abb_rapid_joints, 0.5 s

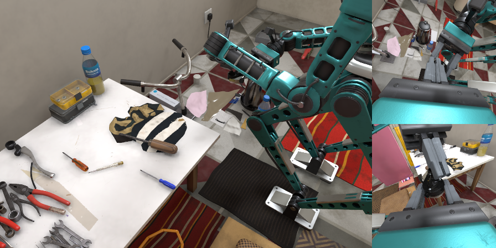R joints -7 5 -27 87 -98 42 -91, 348 75 152, 33 91 -26, 94 -34 0, 48. L joints 4 7 -4 97 56 -97 109, 371 81 186, -6 -75 -66, -99 -4 14, 4. Torso joints 20. Camera 15 894 771, 41 -56 -72, -81 -58 -1
T_ROB_R: MoveAbsJ [-7.5,5.3,-27.3,87.4,-98.4,41.6,-90.8], vmax, fine, tool0;
T_ROB_R: g_MoveTo 48.2;
T_ROB_L: MoveAbsJ [4.3,6.8,-4.3,97.2,56.1,-97.0,108.9], vmax, fine, tool0;
T_ROB_L: g_MoveTo 4.1;
Set_torso [20.4];

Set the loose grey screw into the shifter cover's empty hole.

T_ROB_R: MoveAbsJ [-7.5,5.3,-27.3,87.4,-98.3,41.6,-90.9], vmax, fine, tool0;
T_ROB_R: g_MoveTo 38.5;
T_ROB_L: MoveAbsJ [4.3,6.8,-4.4,96.6,56.0,-96.6,108.4], vmax, fine, tool0;
T_ROB_L: g_MoveTo 5.0;
